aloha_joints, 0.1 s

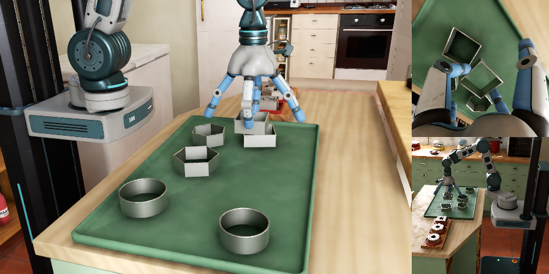R joints 47 -52 12 111 1 56 93, 524 -91 103, 0 -1 -100, 3 -100 1, 64, tips 0 -41 157, 106 0 152, 0 42 157, -101 0 154. Torso joints 582. Base. Camera 673 -891 383, -29 88 -38, 95 30 -3
[0.819, -0.914, 0.216, 1.937, 0.014, 0.985, 1.622, 0.40, 0.000, -0.041, 0.157, 0.106, 0.000, 0.152, 0.000, 0.042, 0.157, -0.101, 0.000, 0.154, 0.582, 0.000, 0.000, 0.000]

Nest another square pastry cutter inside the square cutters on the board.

[0.717, -0.948, 0.201, 1.959, 0.006, 0.983, 1.767, 0.31, 0.000, -0.033, 0.155, 0.102, 0.000, 0.154, 0.000, 0.030, 0.153, -0.099, 0.000, 0.156, 0.582, 0.000, 0.000, 0.000]
